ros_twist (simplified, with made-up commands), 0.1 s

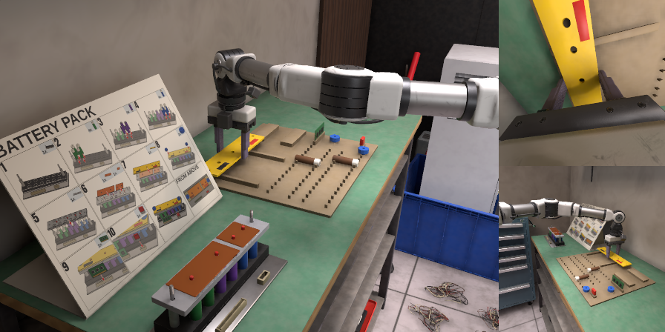R 892 -92 36, 0 -1 -100, -100 9 0, 59. Base. Camera 445 924 557, 33 -83 -45, -93 -37 0

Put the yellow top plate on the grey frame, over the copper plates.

twist: {linear: {x: -0.001, y: 0.001, z: 0.185}, angular: {x: 0.00, y: 0.00, z: 0.00}}
gripper: {position: 0.050}
cmd_vel: {linear: {x: 0.000, y: 0.000}, angular: {z: 0.00}}
